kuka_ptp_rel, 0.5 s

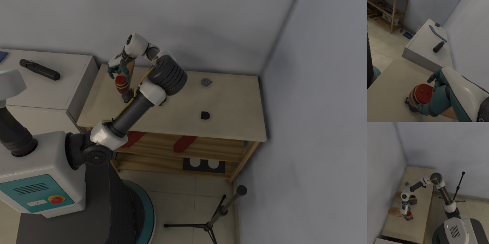R joints -9 128 102 -14 50 105, 469 -265 169, -7 4 -100, 46 89 1, 41, tips 15 8 125, 15 84 126, 6 44 73, -10 41 65, -21 39 59. Torso joints 191. Base. Camera -312 -372 922, 53 -15 -84, -23 -97 3

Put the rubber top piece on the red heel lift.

PTP_REL {A1 1.52, A2 1.09, A3 -6.78, A4 0.74, A5 9.91, A6 -3.79}
GRIP(39.8)
SET_middle({middle_x 0.0, middle_y 0.0, middle_z 1.4})
